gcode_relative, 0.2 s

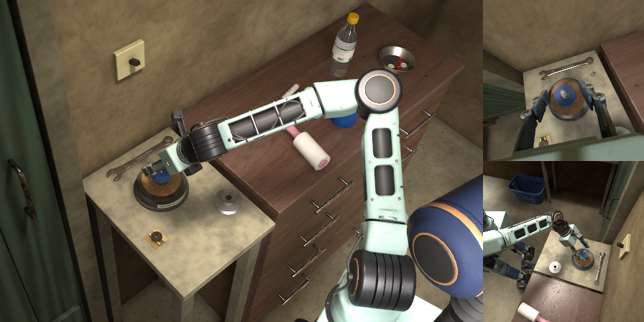R 607 -101 994, 55 -18 -82, -30 -95 1, 72. Camera 82 629 2141, 25 -58 -78, -86 -51 10

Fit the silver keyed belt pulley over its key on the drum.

G91 G1 X-3.9 Y-2.2 Z40.2 A-0.3 B5.6 C3.3 S72.1
